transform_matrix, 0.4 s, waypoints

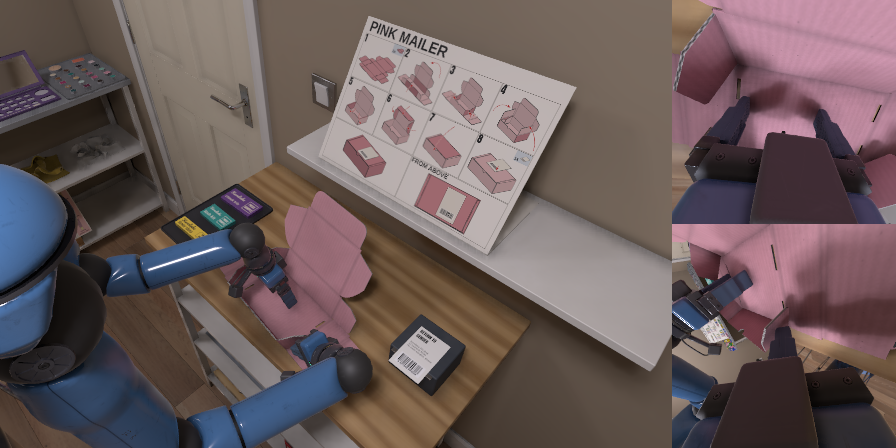R 427 -144 893, 8 76 -64, -7 -64 -77, 0. L 516 27 868, 26 -3 -96, -11 -99 0, 93. Base. Camera 86 -591 1808, 52 50 -70, 69 -72 0
right matrix: 0.994 -0.073 0.081 0.427 -0.109 -0.639 0.761 -0.144 -0.004 -0.766 -0.643 0.893; gripper: 0.000
left matrix: 0.959 -0.112 0.261 0.516 -0.108 -0.994 -0.030 0.027 0.263 0.000 -0.965 0.868; gripper: 0.093
base: 0.000 0.000 0.000

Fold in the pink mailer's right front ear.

right matrix: 0.994 -0.075 0.083 0.447 -0.112 -0.638 0.762 -0.097 -0.004 -0.767 -0.642 0.899
left matrix: 0.961 -0.114 0.254 0.515 -0.109 -0.993 -0.035 0.026 0.256 0.006 -0.967 0.854; gripper: 0.094
